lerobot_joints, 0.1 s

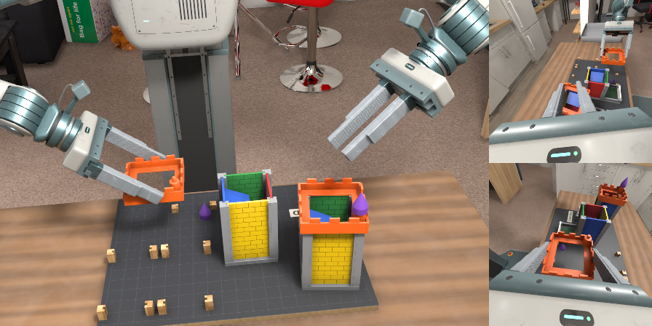R joints 87 47 -107 116 -64 29 -46, 523 -38 142, -2 79 -62, 100 2 0, 106. L joints 75 66 -69 98 -57 55 -48, 653 280 268, 29 -76 -58, -93 -36 1, 30. Torso joints 708. Camera 1378 104 753, -82 2 -57, 6 100 -5
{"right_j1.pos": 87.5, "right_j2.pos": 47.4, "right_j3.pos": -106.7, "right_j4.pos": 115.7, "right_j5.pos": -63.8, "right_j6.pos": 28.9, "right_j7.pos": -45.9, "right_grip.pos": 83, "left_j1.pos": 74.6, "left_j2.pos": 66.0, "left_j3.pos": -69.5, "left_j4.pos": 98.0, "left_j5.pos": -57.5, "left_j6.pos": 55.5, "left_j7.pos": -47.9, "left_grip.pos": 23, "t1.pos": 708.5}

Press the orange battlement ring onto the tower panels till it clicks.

{"right_j1.pos": 92.2, "right_j2.pos": 41.7, "right_j3.pos": -104.0, "right_j4.pos": 111.3, "right_j5.pos": -60.2, "right_j6.pos": 31.8, "right_j7.pos": -42.4, "right_grip.pos": 75, "left_j1.pos": 74.7, "left_j2.pos": 66.0, "left_j3.pos": -69.4, "left_j4.pos": 98.1, "left_j5.pos": -57.4, "left_j6.pos": 55.6, "left_j7.pos": -47.9, "left_grip.pos": 23, "t1.pos": 707.3}
